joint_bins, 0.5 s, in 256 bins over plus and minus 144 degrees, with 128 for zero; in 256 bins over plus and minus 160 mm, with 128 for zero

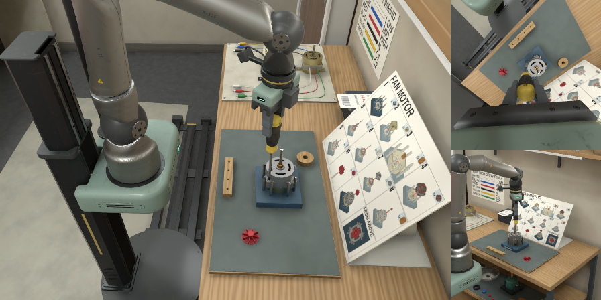R joints -59 -4 -68 113 -4 69 -152, 407 -77 260, -1 0 -100, 58 81 -1, 31. Torso joints 469. Base. Camera 342 -717 802, -5 72 -69, 100 5 -2

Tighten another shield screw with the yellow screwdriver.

122 127 123 128 127 129 112 50 128 128 128 128
